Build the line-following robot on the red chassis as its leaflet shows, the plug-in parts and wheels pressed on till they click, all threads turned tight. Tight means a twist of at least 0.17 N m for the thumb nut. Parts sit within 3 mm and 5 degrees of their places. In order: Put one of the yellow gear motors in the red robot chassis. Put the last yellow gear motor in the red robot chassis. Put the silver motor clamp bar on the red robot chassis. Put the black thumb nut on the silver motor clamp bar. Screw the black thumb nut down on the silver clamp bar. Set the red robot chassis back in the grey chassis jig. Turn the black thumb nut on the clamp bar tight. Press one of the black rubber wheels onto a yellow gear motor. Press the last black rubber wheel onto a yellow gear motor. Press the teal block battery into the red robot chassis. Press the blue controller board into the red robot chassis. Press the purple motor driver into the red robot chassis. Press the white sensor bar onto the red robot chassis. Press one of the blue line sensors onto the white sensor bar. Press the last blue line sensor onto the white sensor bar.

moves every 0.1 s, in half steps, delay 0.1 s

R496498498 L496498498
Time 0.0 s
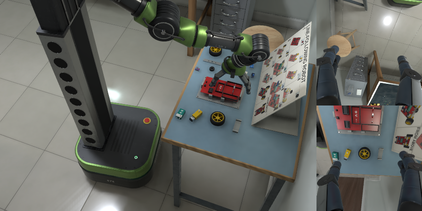C553 R561769471500600500597500478126t500425646i512574647m488574647e496684471 L558769653500600500403500522126t500575645i512426647m488426647e500698609

R498500486500494496500 L496498494502502496500
R503504468497488489500 L493500487505502491500
R504510439493476483500 L487504469506508483500
R505514415490462475500 L477508443510512476500
R497518393487450473500 L467514411510522471500
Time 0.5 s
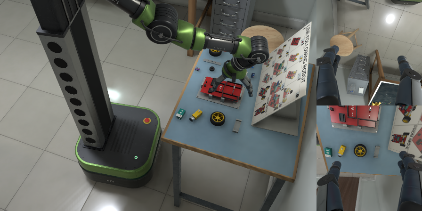C553 R562770465506600498599493486126t500425646i512574647m488574647e494686470 L557770650506600502403505525126t500575645i512426647m488426647e496701607

R486518378484440474500 L458520381509530469500
R470516374482434477500 L452524361506538471500
R453514377481430484500 L450526353504542475500
R430512387481428493500 L451528351501544480500
R409510397482426500500 L451528351499546484500
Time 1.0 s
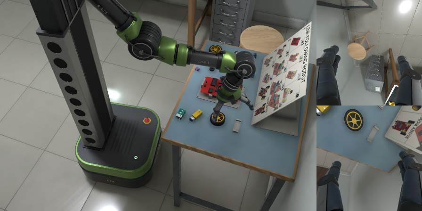C553 R559774440524597496592478531126t500425646i512574647m488574647e480698464 L550775624526596504415521548126t500575645i512426647m488426647e470714590

R384506411483428507500 L453526363497544487500
R363502425486430515500 L458524380497540492500
R345494443487436520500 L468518409496532494500
R336486461490440524500 L477512436497524496500
R333476479493448523500 L486506461497516496500
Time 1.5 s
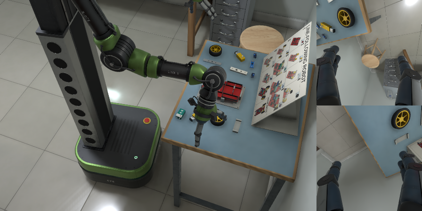C553 R533775423519598498566489574126t500425646i512574647m488574647e455711464 L542780599533594495433527569126t500575645i512426647m488426647e451717582

R332466494496456525500 L491504482498508499500
R346460506498464521500
R367460515501472521500 L500500500
R394464518502480514500
R424472517502486510500
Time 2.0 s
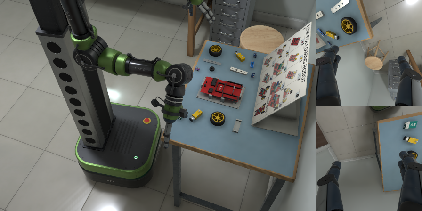C553 R501768422504600499543499590126t500425646i512574647m488574647e429717472 L541781595533594493437528572126t500575645i512426647m488426647e448717582

R452482511501492507500
R475490505
hold
hold
hold
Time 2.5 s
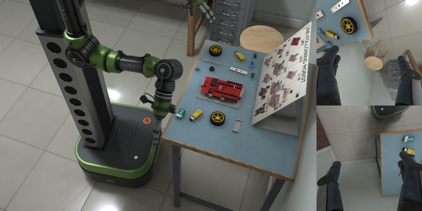C553 R493765423500600500539500592126t500425646i512574647m488574647e422717476 L542781595533594493437528572126t500575645i512426647m488426647e448717582

hold
hold
R496498503 L496498500
hold
hold
L497498501
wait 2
B500500499
B500500492
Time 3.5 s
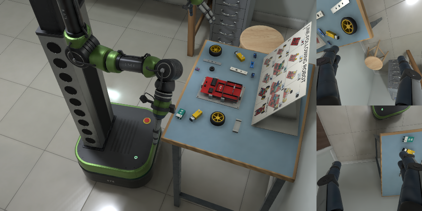C553 R493765423500600500539500592126t500425646i512574647m488574647e422717476 L541781595533594493437528572126t500575645i512426647m488426647e448717582

B501499479
B502499465
B502498452
B502498442
R496500498 B502498434
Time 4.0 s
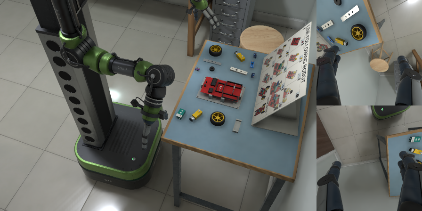C553 R482764416500600500548500588126t500425646i512574647m488574647e417717475 L547781582532594489444528578126t500575645i512426647m488426647e453717578

B503498429
B503497427
B503497428
B502498431
B502498437
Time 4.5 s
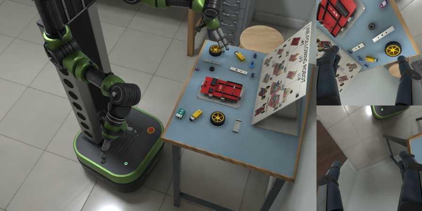C553 R450765401500600500569500572126t500425646i512574647m488574647e402717475 L557781544528594481467528590126t500575645i512426647m488426647e465717565

B502498447
B502498458
B501499471
B501500485
hold
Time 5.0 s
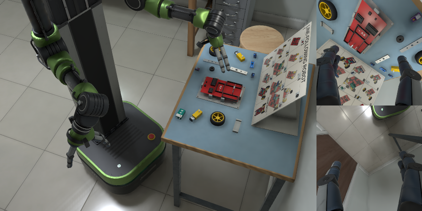C553 R426765396500600500581500558126t500425646i512574647m488574647e392717478 L557780517525594476484528595126t500575645i512426647m488426647e470717555

hold
hold
hold
hold
L496498498t500499500i500501500m500501500
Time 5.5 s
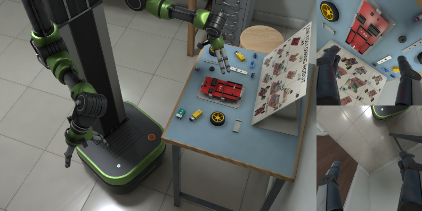C553 R425765396500600500582500558126t500425646i512574647m488574647e392717478 L557781516524594476485528595126t500575645i512426647m488426647e471717555

L486500488499506493500t500491500i500509500m500509500
L471504474498514486500t500488500i500512500m500512500
L448510453498524474500t500489500i500511500m500511500
L427514431496534464500t500489500i500511500m500511500
L411520416496542455500t500489500i500511500m500511500
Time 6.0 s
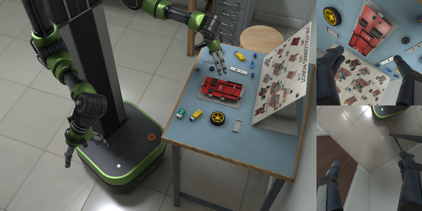C553 R425765396500600500582500558126t500425646i512574647m488574647e392717478 L554781512529592474493529595109t500564646i512438647m488438647e467717557

L404522406494546450500t500492500i500505500m500505500
L403528400493550447500t500491500i500507500m500507500
L405532400493550447500t500498500i500502500m500502500
L407540396493552447500t500492500i500507500m500507500
L412548396493550447500t500477498i500518500m500518500
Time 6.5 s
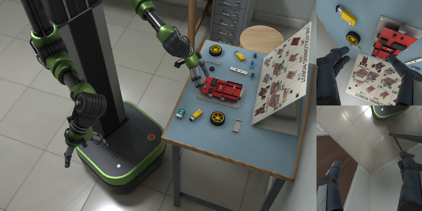C553 R425765396500600500582500558126t500425646i512574647m488574647e392717478 L536786492549578461533526591085t500551646i512449647m488449647e462715571

L429556407494546454500t500496500i500503500m500503500
L451560425494538463500t500507500i500496500m500496500
L475554449496524478500
L493546470
L500528487
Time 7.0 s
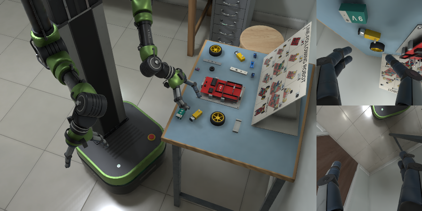C553 R425765396500600500582500558126t500425646i512574647m488574647e392717478 L523797474556560443563513576079t500548646i512452647m488452647e470717565

hold
L499504502500502500500
hold
hold
hold
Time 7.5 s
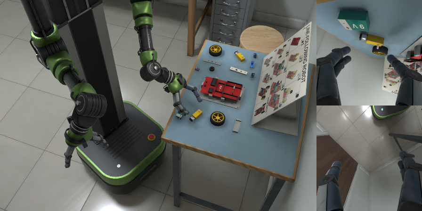C553 R425765396500600500582500558126t500425646i512574647m488574647e392717478 L523801472556559441565512575082t500550646i512451647m488451647e471717562

L503506499
L506516496
L508528493500498500500
L510538489
L511540488
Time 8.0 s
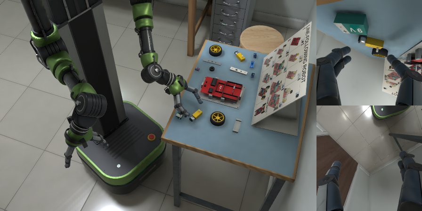C553 R425765396500600500582500558126t500425646i512574647m488574647e392717478 L524804471556559442565512575082t500550646i512451647m488451647e471717560

L512538490
L508530493
L505522494
hold
hold
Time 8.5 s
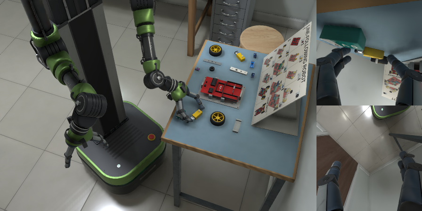C553 R425765396500600500582500558126t500425646i512574647m488574647e392717478 L526811469556559442565512575082t500550646i512451647m488451647e472717551

L501502503
hold
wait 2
Li500518499m500490500
Li500517502m500486499
Lt500487499i500514502m500478495
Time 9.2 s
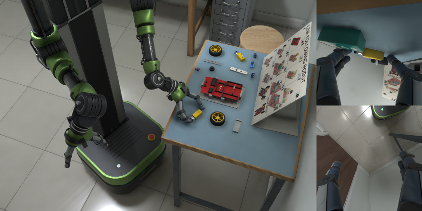C553 R425765396500600500582500558126t500425646i512574647m488574647e392717478 L527811469556559442565512575081t500550646i512459647m488446647e472717550

Lt500484499i500512502m500478493
Li500514500m500479492
Li500516499m500485494
Li500518498m500490496
Li500517498m500493497
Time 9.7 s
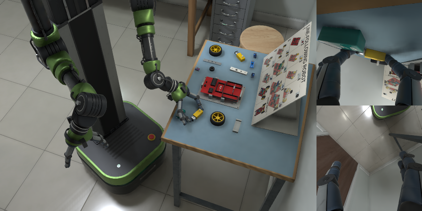C553 R425765396500600500582500558126t500425646i512574647m488574647e392717478 L527811469556559442565512575084t500542645i512465650m488417639e472717550

Lm500494498
Lm500494498
Lm500495498
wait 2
L499486502
L502474501503502499500
L505460503513506502500
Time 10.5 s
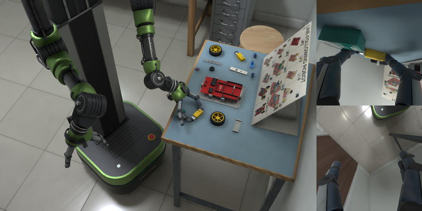C553 R425765396500600500582500558126t500425646i512574647m488574647e392717478 L527811469556559442565512575088t500542645i512466651m488407635e472717550

L511456505521512504500
L520454508531518505500
L528456512538520506500
L536460514542522506500
L539464516544524507500
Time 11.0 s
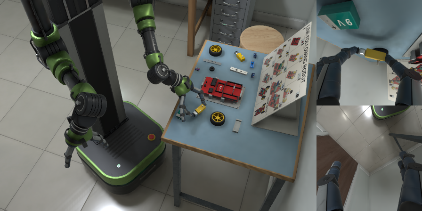C553 R425765396500600500582500558126t500425646i512574647m488574647e392717478 L529803470549570447571503570088t500542645i512466651m488407635e471717557

L544468516546526508500
L544470516549526510500
L545472517552528509500
L547474518554530508500
L551476519556530509500
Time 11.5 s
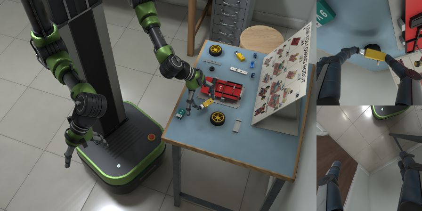C553 R425765396500600500582500558126t500425646i512574647m488574647e392717478 L538797473535587466583487554088t500542645i512466651m488407635e471717556

L553478519558532510500
L555480519560532511500
L557484520562534511500
L557486520564534511500
L558490523564534511500
